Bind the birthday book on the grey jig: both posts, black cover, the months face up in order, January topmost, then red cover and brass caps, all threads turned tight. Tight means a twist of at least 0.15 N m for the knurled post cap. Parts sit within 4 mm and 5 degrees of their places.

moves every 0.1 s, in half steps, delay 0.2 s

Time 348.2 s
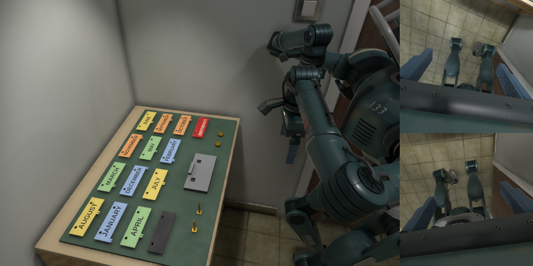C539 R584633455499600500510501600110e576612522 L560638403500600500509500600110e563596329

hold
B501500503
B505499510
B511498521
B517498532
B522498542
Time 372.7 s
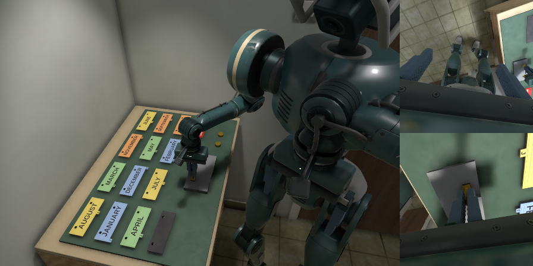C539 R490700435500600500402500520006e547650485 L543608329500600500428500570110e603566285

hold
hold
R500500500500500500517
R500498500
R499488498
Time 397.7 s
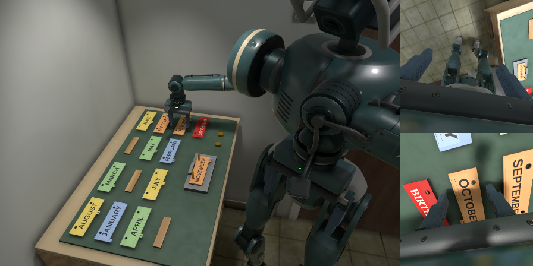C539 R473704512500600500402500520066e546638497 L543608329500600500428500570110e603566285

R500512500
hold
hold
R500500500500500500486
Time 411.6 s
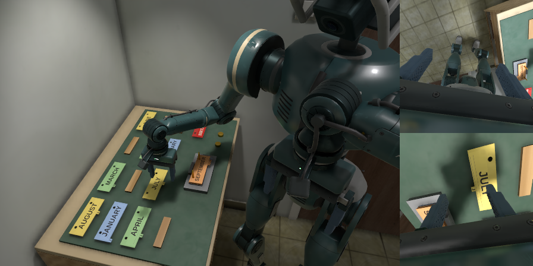C539 R461694425500600501402500521066e517656473 L543608329500600500428500570110e603566285

R399516465
R400516467501498502500
R400516467
R399514465
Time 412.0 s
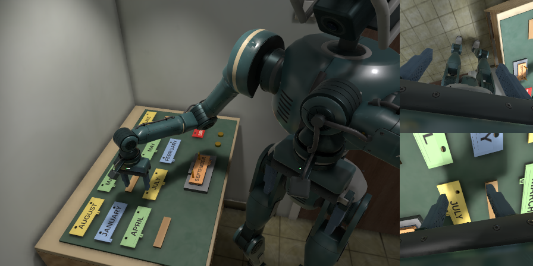C539 R439697418501600500402501521066e499654462 L543608329500600500428500569110e603566285

R401514465498498501500
R408516466
R419514469
R443510477501498504500
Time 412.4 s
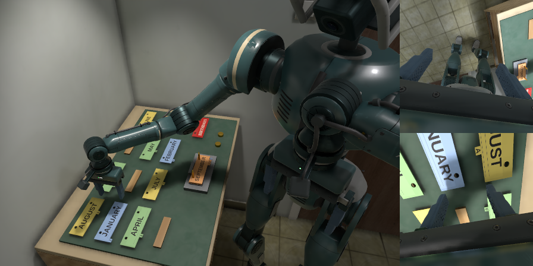C539 R417700412501600500402501521066e483646447 L543608329500600500428500570110e603566285

R466506487
R485504493501498502500
hold
hold
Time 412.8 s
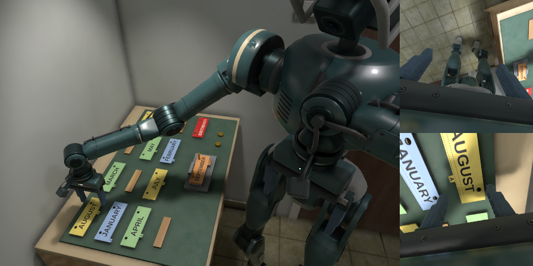C539 R404702408500600500402500521066e473636434 L543608329500600500428500570110e603566285

hold
R499512503
R498524507500502500493
R498530507
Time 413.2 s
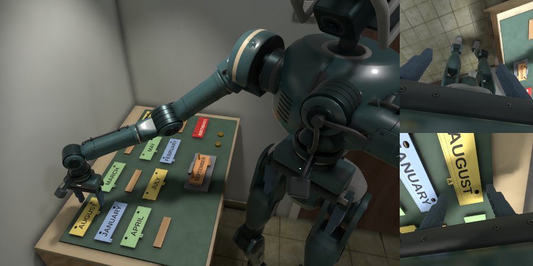C539 R403702407500600500402500520066e473636433 L543608329500600500428500570110e603566285

R499532503500502500500
R500520500
hold
R500500500
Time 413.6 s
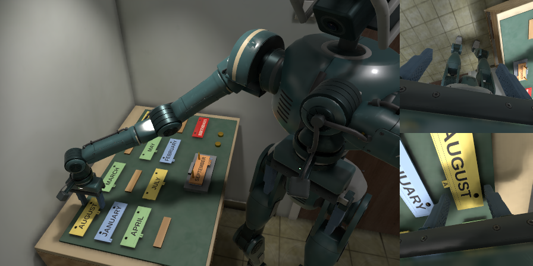C539 R403708409500600500402500522059e472634430 L543608329500600500428500570110e603566285

R500500500500500500486
hold
hold
hold
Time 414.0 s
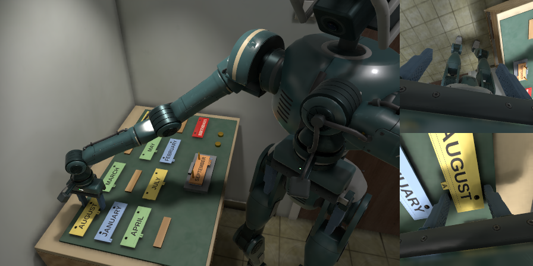C539 R403709409500600500402500522058e472634430 L543608329500600500428500570110e603566285

R500500500500500500493
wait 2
R500488500
R503476501
R517466511
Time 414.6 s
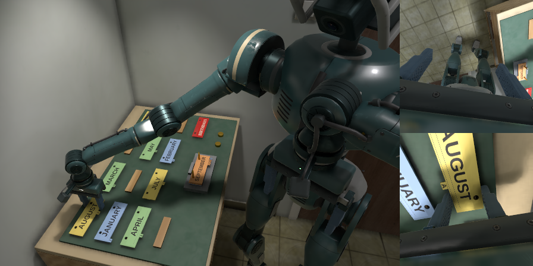C539 R403709408500600500402500522049e472634430 L543608329500600500428500570110e603566285

R533458522
R558464533
R581476544
R594484552499502498500e573550589
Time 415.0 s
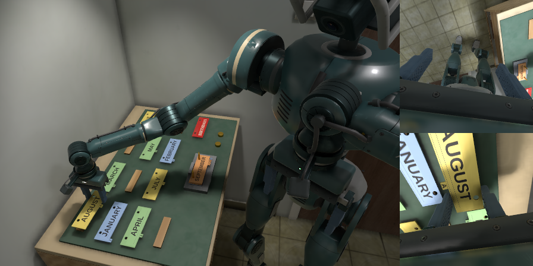C539 R408701411499600500402499522049e476640439 L543608329500600500428500570110e603566285

R597486553
R596486551
R596486551
R596486551
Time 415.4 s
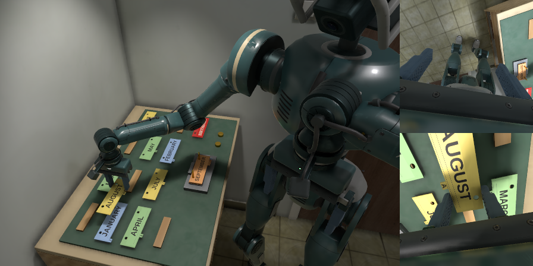C539 R428697421499600500402499522049e491650457 L543608329500600500428500569110e603566285

R596486551
R596486551
R598488551e590498553
R598486551e597494547
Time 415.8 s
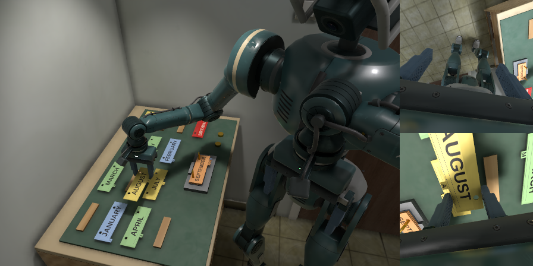C539 R449694432500600500402500521049e507653473 L543608329500600500428500569110e603566285

R596486551e599486546
R596486551e600478544
R596488551e605470540
R595490549500498500500e609462534
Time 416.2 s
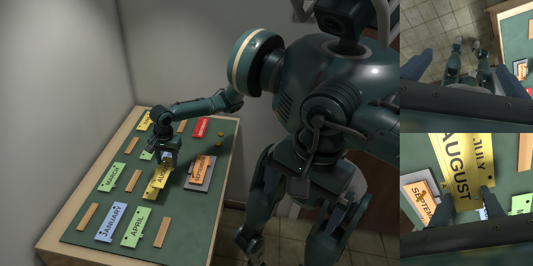C539 R470691442500600500402500521049e528651484 L543608329500600500428500570110e603566285

R595492549e615452526
R590498547502500499500
R580506542
R554516528
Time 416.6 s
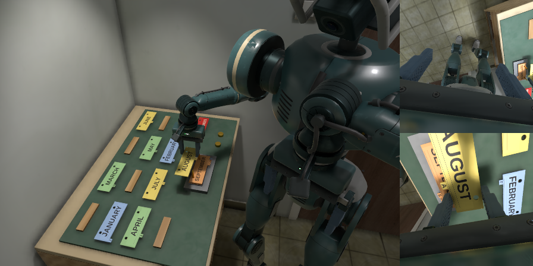C539 R490689453500600499402500520049e552643492 L543608329500600500428500569110e603566285

R524524513
R505520502
hold
R500502500
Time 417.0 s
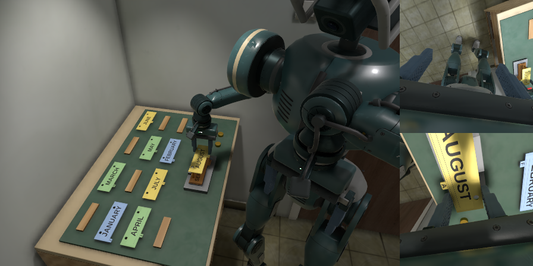C539 R500693457500600500402500520049e567634493 L543608329500600500428500570110e603566285

hold
hold
R499502496
R498504494500498500500
R498510494
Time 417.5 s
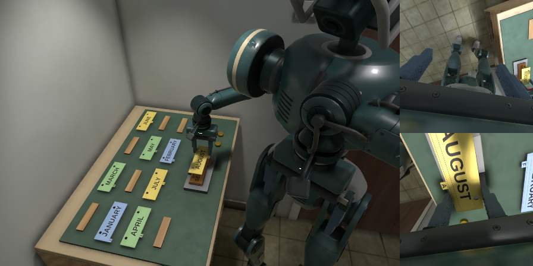C539 R500694457501600500402501520049e567635492 L543608329500600500428500570110e603566285

R499516496
R502522499
R502526499
R500530500
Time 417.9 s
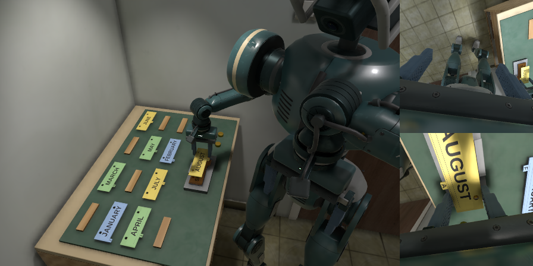C539 R500696456501600500402501519049e566636492 L543608329500600500428500570110e603566285

R500534500
R500524500
R500510500
hold
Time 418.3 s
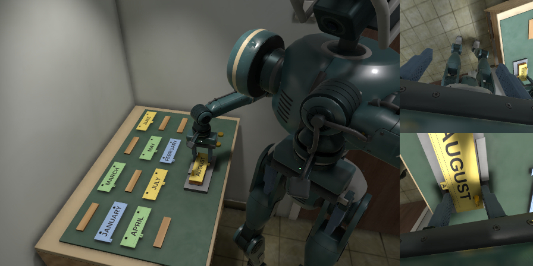C539 R500703456501600500402501519049e566637491 L543608329500600500428500570110e603566285

hold
R500500500500500500517
R500498500
R500488500
R500474500
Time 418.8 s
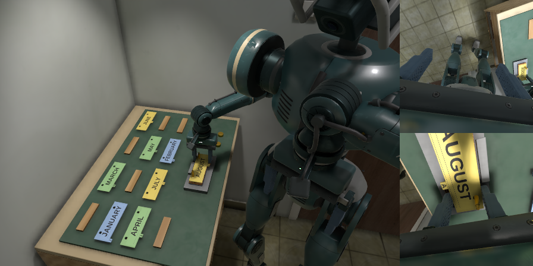C539 R500704456500600500402500519051e566637490 L543608329500600500428500570110e603566285

R493452498
R482440496e482502508
R452460485
R421492473
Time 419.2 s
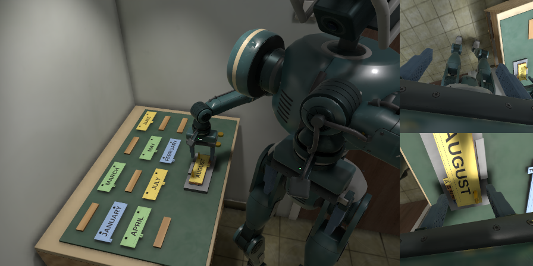C539 R499698456500600500402500519066e566636492 L543608329500600500428500570110e603566285

R404516468
R404526468
R407530469
R409530470
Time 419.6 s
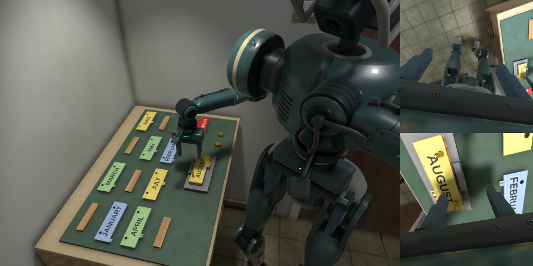C539 R485694452500600500402500519066e549644491 L543608329500600500428500570110e603566285

R416528472e424526465
R426524477
R447516482498502501500
R469510490
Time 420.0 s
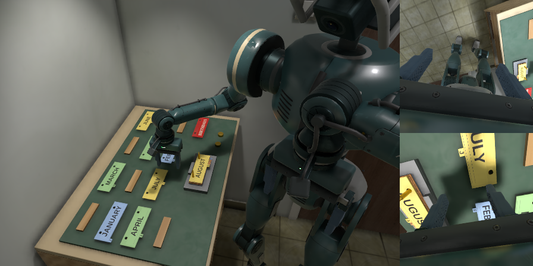C539 R465700445500600501402500519066e529651485 L543608329500600500428500570110e603566285

R486504496
hold
hold
hold
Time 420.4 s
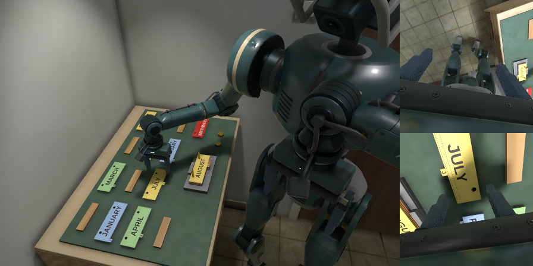C539 R457703443500600500402500520066e522652481 L543608329500600500428500570110e603566285

hold
R502502499
hold
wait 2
R502516499
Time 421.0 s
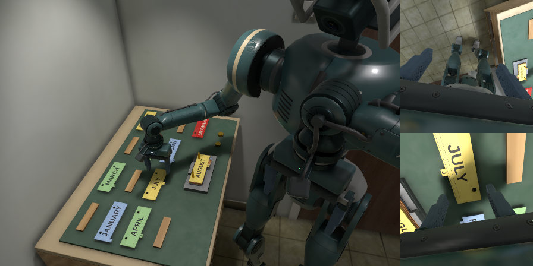C539 R457703443500600500402500520066e522652481 L543608329500600500428500570110e603566285

R503532497500500500493
R503532497
R500522500
R500512500
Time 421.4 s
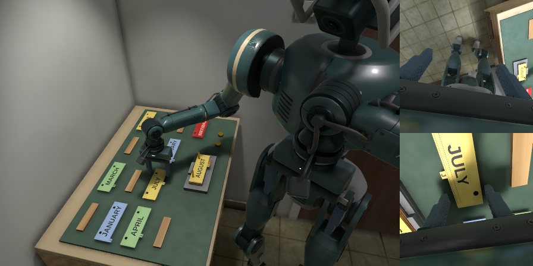C539 R458707442500600500402500520059e523653481 L543608329500600500428500570110e603566285

R500504500
hold
R500500500500500500486
hold
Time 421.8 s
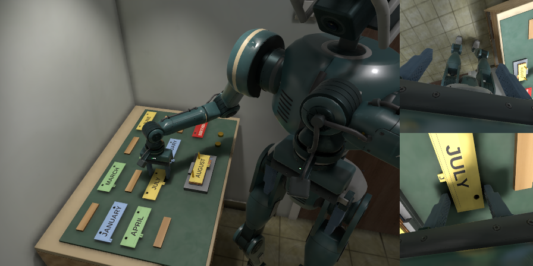C539 R458709443500600500402500520059e523653480 L543608329500600500428500570110e603566285

hold
R500500500500500500493
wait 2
R500498500
R500488500
R503476501
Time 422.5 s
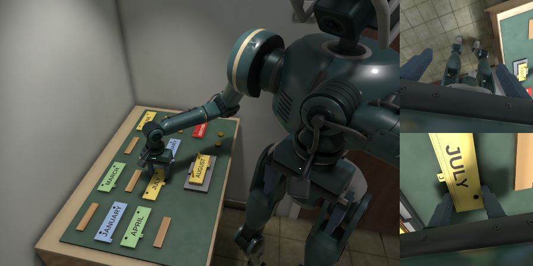C539 R458709443500600500402500520049e523653480 L543608329500600500428500570110e603566285

R515458507
R534446513
R558446522
R580452529e574482531
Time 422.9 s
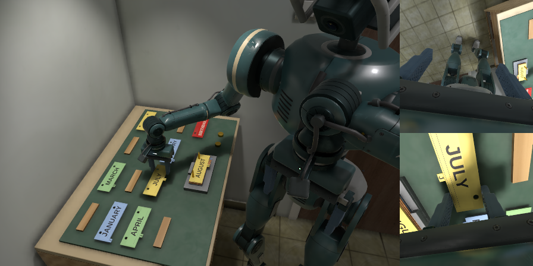C539 R460703444500600500402500520049e524652482 L543608329500600500428500570110e603566285

R590456532
R592460534
R594472533502500499500
R594484533
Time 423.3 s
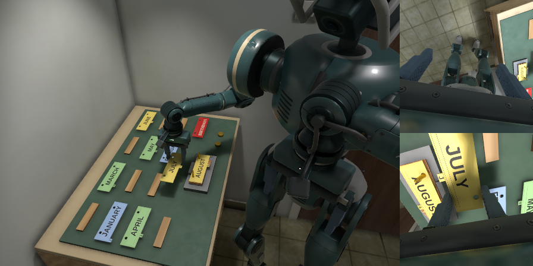C539 R477692449500600500402500520049e539648489 L543608329500600500428500569110e603566285

R587496531
R573508528
R544520517e556476491
R517524505
